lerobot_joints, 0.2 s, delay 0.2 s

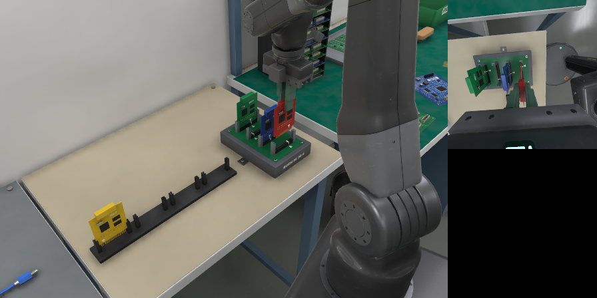R joints 32 24 100 0 56 -107, 368 -267 180, -1 0 -100, -97 25 1, 11. Torso joints 504. Camera 13 491 733, 45 -62 -64, -83 -55 -5
{"j1.pos": 31.6, "j2.pos": 24.3, "j3.pos": 99.7, "j4.pos": -0.2, "j5.pos": 56.2, "j6.pos": -106.8, "grip.pos": 10, "t1.pos": 503.8}

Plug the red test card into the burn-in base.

{"j1.pos": 31.9, "j2.pos": 25.6, "j3.pos": 100.3, "j4.pos": -0.2, "j5.pos": 54.3, "j6.pos": -107.0, "grip.pos": 0, "t1.pos": 503.8}
